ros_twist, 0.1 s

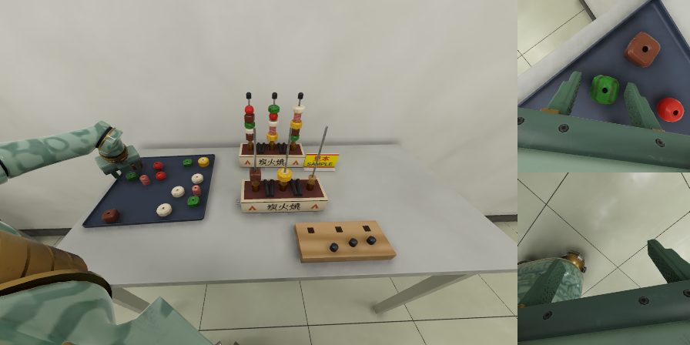R 368 -434 598, 0 0 -100, 0 -100 0, 110. L 360 715 831, 10 38 -92, 96 -28 -1, 58. Base. Head 30 42. Camera 184 42 1276, 64 37 -67, 50 -87 0

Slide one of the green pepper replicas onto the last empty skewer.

right_twist: {linear: {x: 0.000, y: 0.000, z: 0.000}, angular: {x: 0.00, y: 0.00, z: 0.00}}
right_gripper: {position: 0.110}
left_twist: {linear: {x: 0.000, y: 0.000, z: 0.000}, angular: {x: 0.00, y: 0.00, z: 0.00}}
left_gripper: {position: 0.058}
cmd_vel: {linear: {x: 0.000, y: 0.000}, angular: {z: 0.00}}
head: {pan: 0.00, tilt: 0.00}
